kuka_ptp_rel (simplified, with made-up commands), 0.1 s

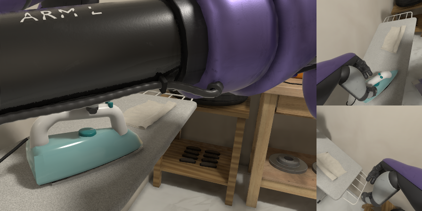R joints 102 20 -77 79 87 -69 10, 861 11 1134, 0 0 -100, 64 77 0, 54, tips 26 42 217, 36 121 219, 7 122 219, -22 123 213, -48 127 191. L joints -21 77 53 141 86 -102 49, 421 562 1030, -26 -3 -96, -95 -15 26, 54, tips 26 -42 218, 37 -122 219, 7 -122 219, -22 -123 213, -48 -126 192. Torso joints 401. Camera -170 672 1215, 85 -42 -30, -43 -90 5

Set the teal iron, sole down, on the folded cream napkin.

L: PTP_REL {A1 -0.39, A2 -0.81, A3 -0.31, A4 0.49, A5 -0.85, A6 0.09, A7 -0.21}
L: GRIP(53.9)
